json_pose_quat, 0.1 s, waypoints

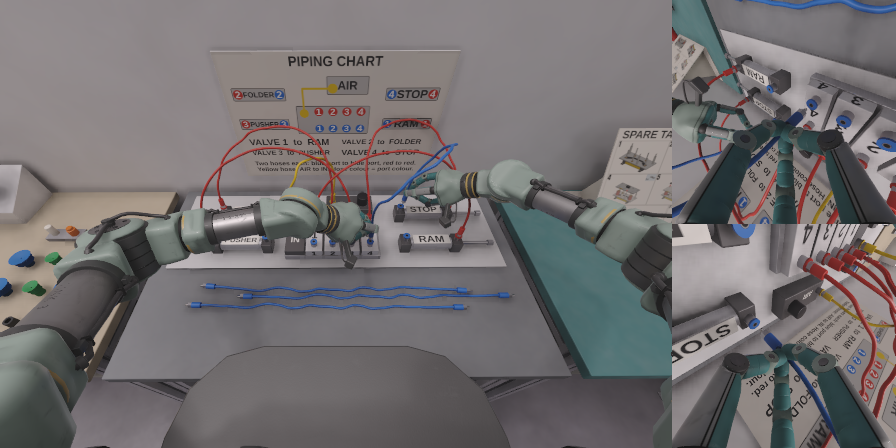R 665 -203 134, 48 66 -57, 30 49 82, 0, tips 0 -4 143, 8 1 147, -7 1 148. L 537 -82 134, 40 -63 -66, -42 52 -75, 0, tips 0 4 143, 7 -1 148, -7 -2 147. Base. Head 0 50. Camera 104 -2 671, 64 0 -77, 0 -100 0
{"right": {"position": [0.665, -0.203, 0.134], "rotation": [0.153, 0.258, 0.849, 0.436], "gripper": 0.000, "thumb": [0.000, -0.004, 0.143], "index": [0.008, 0.001, 0.147], "middle": [-0.007, 0.001, 0.148]}, "left": {"position": [0.537, -0.082, 0.134], "rotation": [0.097, -0.288, 0.865, -0.399], "gripper": 0.000, "thumb": [0.000, 0.004, 0.143], "index": [0.007, -0.001, 0.148], "middle": [-0.007, -0.002, 0.147]}, "base": [0.000, 0.000, 0.000], "head": [0.000, 0.874]}

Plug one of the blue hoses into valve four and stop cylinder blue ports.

{"right": {"position": [0.665, -0.203, 0.126], "rotation": [0.141, 0.263, 0.857, 0.420], "gripper": 0.041, "thumb": [0.000, 0.016, 0.128], "index": [-0.029, -0.016, 0.112], "middle": [0.030, -0.018, 0.113]}, "left": {"position": [0.538, -0.080, 0.127], "rotation": [0.099, -0.287, 0.865, -0.400], "gripper": 0.041, "thumb": [0.000, -0.017, 0.128], "index": [-0.031, 0.018, 0.112], "middle": [0.028, 0.016, 0.113]}, "base": [0.000, 0.000, -0.001]}
